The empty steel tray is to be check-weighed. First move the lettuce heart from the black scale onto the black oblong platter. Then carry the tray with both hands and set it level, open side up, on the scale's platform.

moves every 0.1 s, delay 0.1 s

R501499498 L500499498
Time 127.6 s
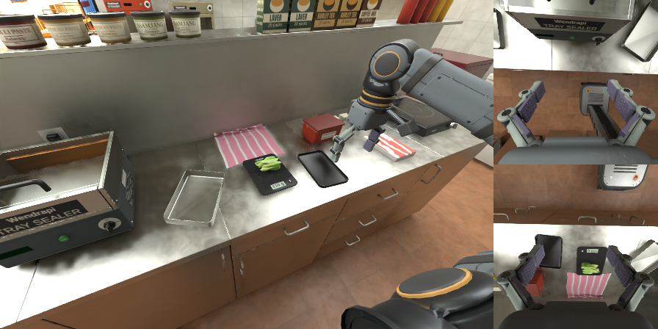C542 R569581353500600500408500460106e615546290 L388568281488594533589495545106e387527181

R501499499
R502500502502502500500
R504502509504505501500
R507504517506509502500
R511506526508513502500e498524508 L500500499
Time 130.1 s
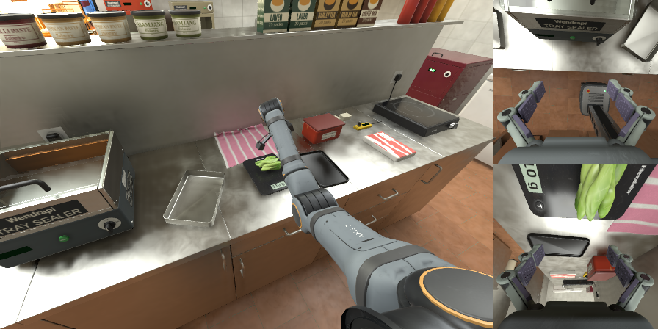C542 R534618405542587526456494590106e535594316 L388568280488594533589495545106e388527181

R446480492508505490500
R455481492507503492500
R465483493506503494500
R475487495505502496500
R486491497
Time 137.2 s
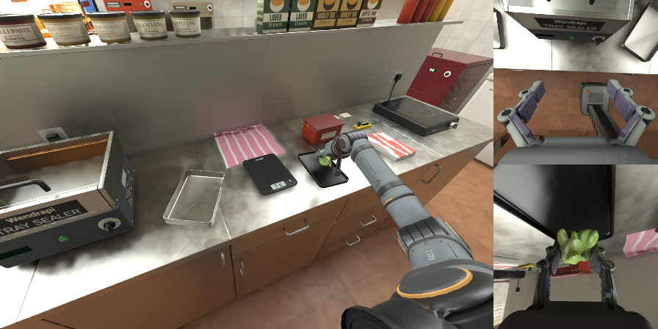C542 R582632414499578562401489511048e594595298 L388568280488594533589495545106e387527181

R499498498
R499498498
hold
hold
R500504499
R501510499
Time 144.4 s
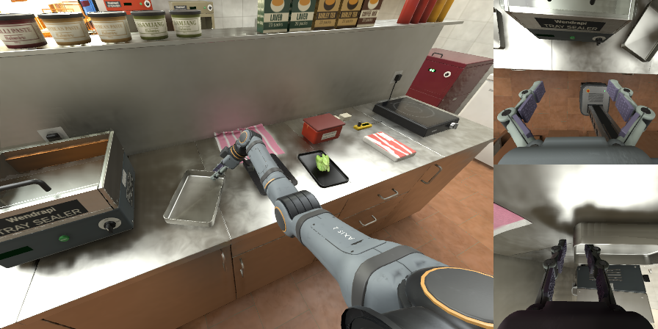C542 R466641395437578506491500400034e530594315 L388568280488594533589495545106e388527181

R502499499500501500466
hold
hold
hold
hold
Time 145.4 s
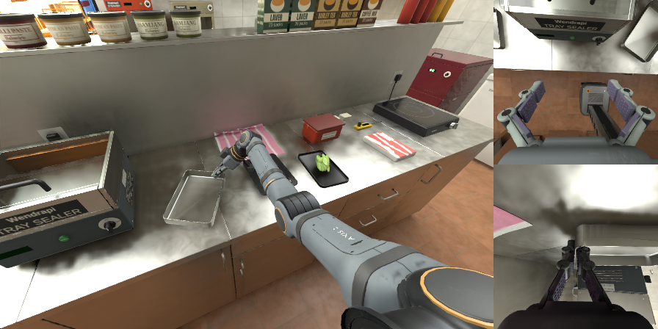C542 R466642395437578506490500401002e530595314 L388568280488594533589495545106e388527181

R501499498500500500500
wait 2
R501501499
R500504498
R497504493500499500500
R493504487500498500500
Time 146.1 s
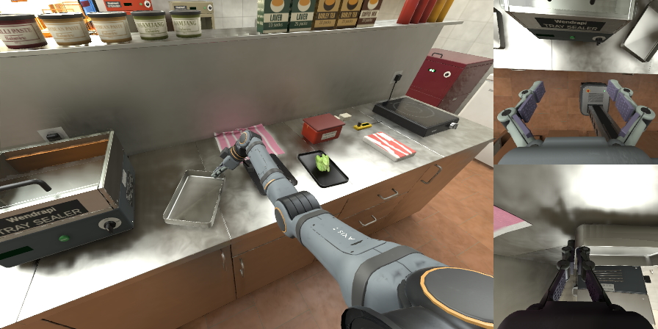C542 R466642395437578507490500401002e530595315 L388568280488594533589495545106e388527181

R488504482500497500500
R486504479499496500500
R484504477499496500500
R485504477499496500500
R485504477499496500500
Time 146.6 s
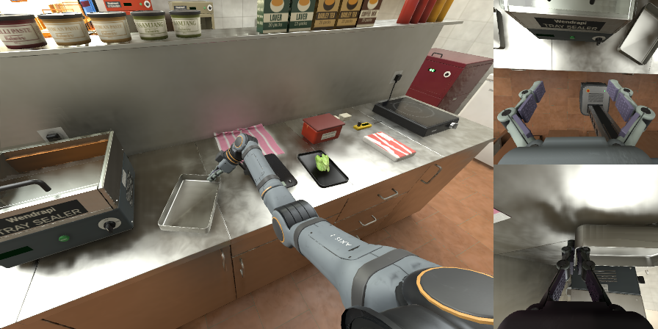C542 R461642388437578505494501400003e528600310 L388568280488594533589495545106e387527181

R485504477499496500500
R485504477499496500500
R485503477498496500500
R486503479
R489503483499497500500
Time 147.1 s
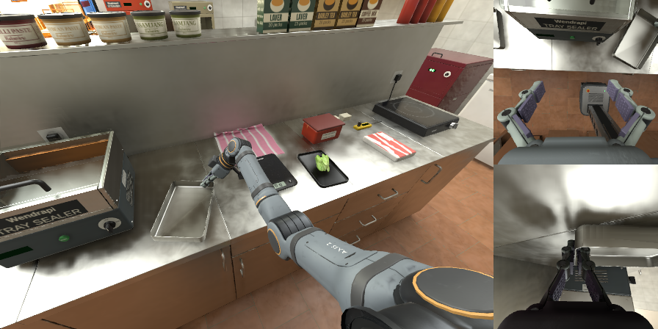C542 R456642380437578502498501400003e525604306 L388568280488594533589495545106e388527181

R493501488499498500500
R496499492500499500520
hold
hold
R501498499
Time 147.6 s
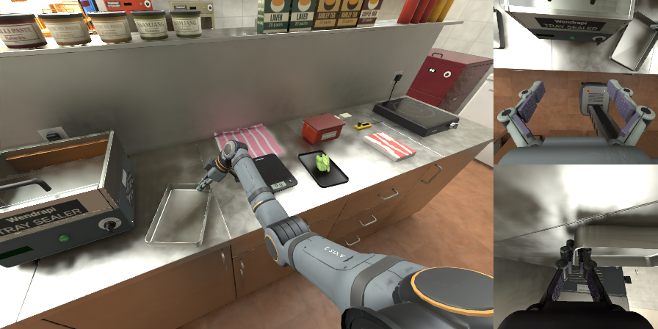C542 R454642377437578500500500400018e525605304 L388568280488594533589495545106e388527181

hold
hold
hold
hold
R503487500
R506474500500500500503
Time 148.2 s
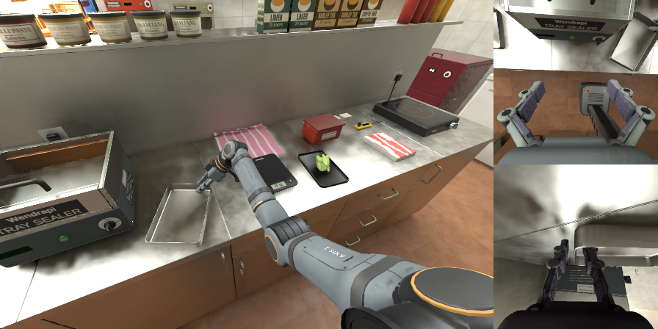C542 R454642377437578500500500400026e525605304 L388568280488594533589495545106e388527181

R511460501499502500500
R518455503499504500511
R529465508498510500500
R541479514498516500512
R549493518497520500500
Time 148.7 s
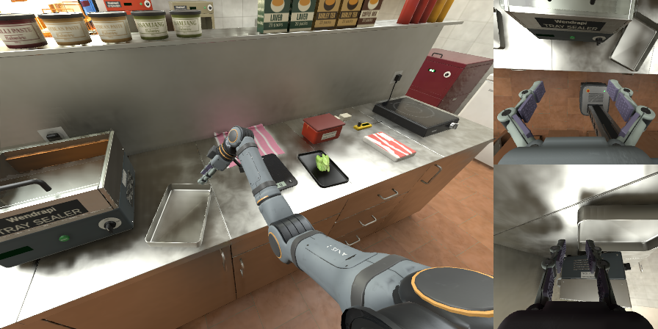C542 R462628380438578505491499400042e529605305 L388568280488594533589495545106e388527181

R553500520497522500511
R553503521497522499500
R553504521497523499511
R553504521497523499500
R554504521497523499511
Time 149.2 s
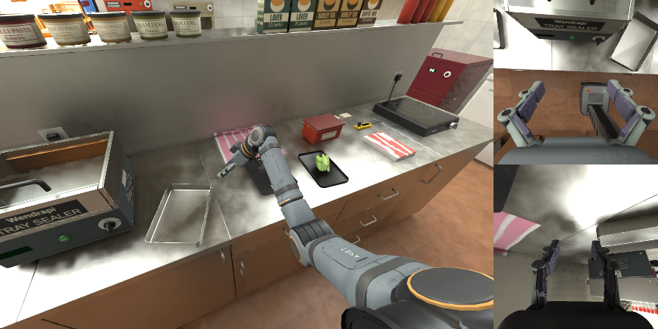C542 R482628389442579521461495408061e542609305 L388568280488594533589495545106e388527181

R554504520497523499500
R554504520498523499511
R554504520498523499500
R554503521498523499512
R554503520497523499500
